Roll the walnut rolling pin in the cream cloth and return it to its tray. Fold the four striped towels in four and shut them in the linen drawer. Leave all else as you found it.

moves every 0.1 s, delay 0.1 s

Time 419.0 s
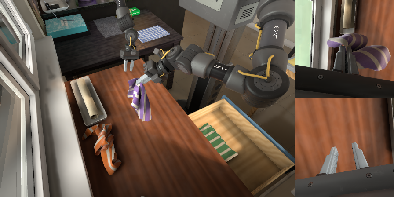C549 R468671457485591462416467456032e456569530 L488629386424565505565574518002e583582331

R500489485493497492500 L500500498500516501500
R501489484493497492500 L501500498500517500500
R500489483493497491500 L501500498500518500500
R501489482493497491500 L500500498500519500500e502487494
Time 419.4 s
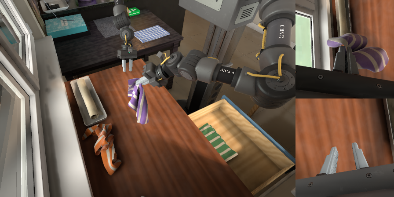C549 R468666451496588453415473455032e456567533 L489629385427565522567575503002e588579328

R501489482492496491500 L500500497500519500500
R502489482492496491500 L500499498500519500500
R501489482493497491500 L501500498500519500500
R502490482494497492500e499499494 L501500498500519499500
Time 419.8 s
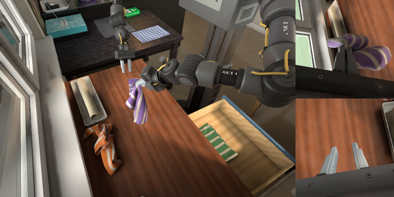C549 R468662444510583444414479453032e456567533 L489629384435564541565575485002e588574326

R503491482494497493500e499499492 L501500497500519499500
R504492482494498493500 L500500498500519500500
R505492481494499493500 L500500498500518500500
R505492479494499493500 L500499498500517500500
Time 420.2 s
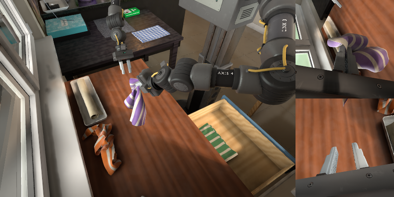C549 R469658437520576439414484452032e455567530 L489629383448565556559575469002e584571326

R506491477494499492500 L501499499500517500500
R508491475494499492500 L501500498500516500500
R509492474494499493500 L500500498500515500500
R509491473494499493500 L500500498500514500500
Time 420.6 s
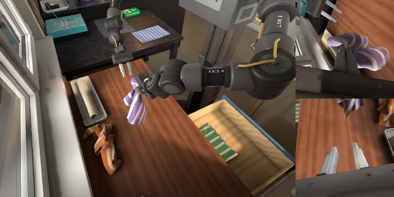C549 R472655427529568433413489452032e456570526 L489629382462564567550575456002e577567328

R508491473494499493500 L500499499500513500500
R508492474494499493500 L500500500500511499500
R509493476495499493500 L500500500500509499500
R508493477495499494500e504507484 L501500501500506500500
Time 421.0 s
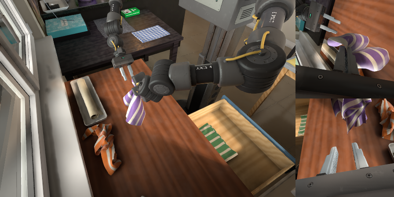C549 R476652416536560428413494451032e457574520 L489629382475564572542575449002e569563330

R508494479495499494500e504506485
R507495481495499494500 L501500500
R506495485496499495500
R504496490496500496500
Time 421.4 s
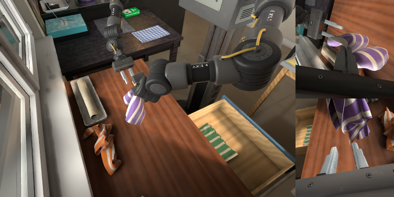C549 R479650408542552425413498450032e459577514 L489629382477564573540575447002e566562331

R502497494496500496500
R501500497
hold
hold
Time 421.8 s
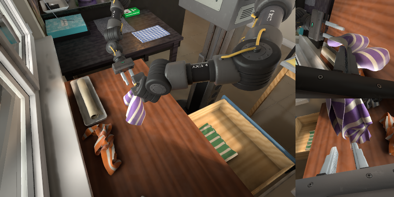C549 R479649406544547423413500450032e461580512 L489629382477564573540575447002e566562331

hold
hold
hold
hold
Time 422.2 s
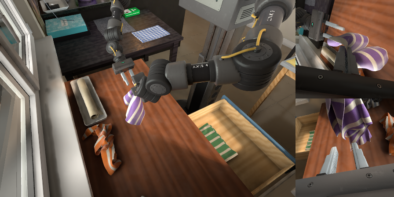C549 R479649406544547423413500450032e461580512 L489629382477564573540575447002e566562331

hold
hold
hold
hold
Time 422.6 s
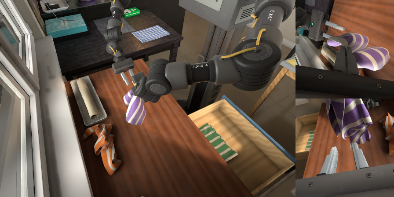C549 R479649406544547423413500450032e461580512 L489629382477564573540575447002e566562331

hold
hold
hold
hold
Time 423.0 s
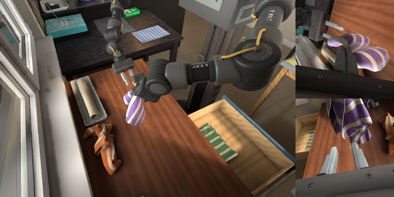C549 R479649406544547423413500450032e461580512 L489629382477564573540575447002e566562331

hold
hold
hold
hold
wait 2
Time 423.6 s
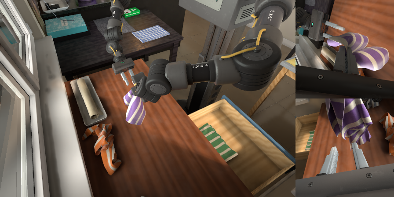C549 R479649406544547423413500450032e461580512 L489629382477564573540575447002e566562331

hold
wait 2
R502500498
R503501495
R506502491
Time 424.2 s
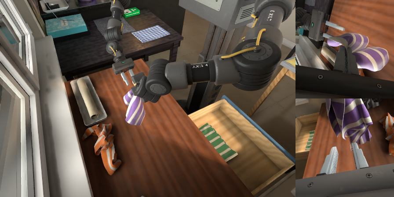C549 R480649405544547423413500450032e461580512 L489629382477564573540575447002e566562331

R507503488
R509504485
R510504484500500500497
R510504485
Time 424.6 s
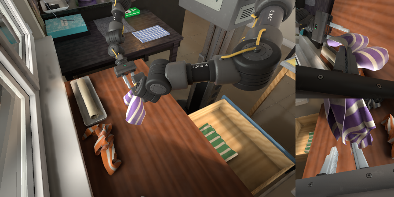C549 R483650400544547424413500450032e462582508 L489629382477564573540575447002e566562331

R509504486
R507504488
R506505489
R506505491
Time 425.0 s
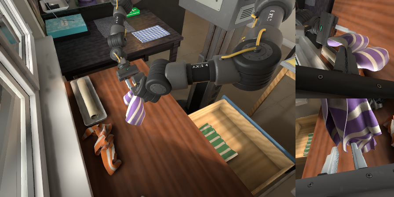C549 R486652395544547424413500450029e464584502 L489629382477564573540575447002e566562331

R506505491501499500497
R504504493
R503502495500500500500
R501502498
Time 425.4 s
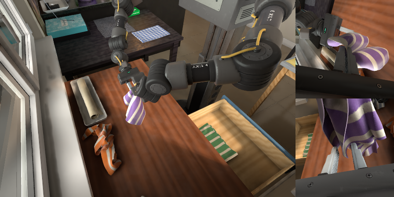C549 R488654391545547424414500449026e466585498 L489629382477564573540575447002e566562331

hold
hold
R500499501500500500491
hold
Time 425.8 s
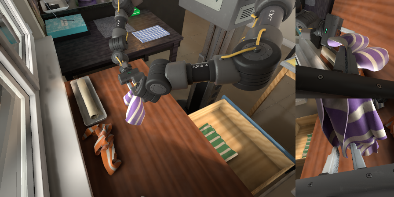C549 R488654391545547424414500450019e467586498 L489629382477564573540575447002e566562331

hold
hold
R500500500500500500492
hold
hold
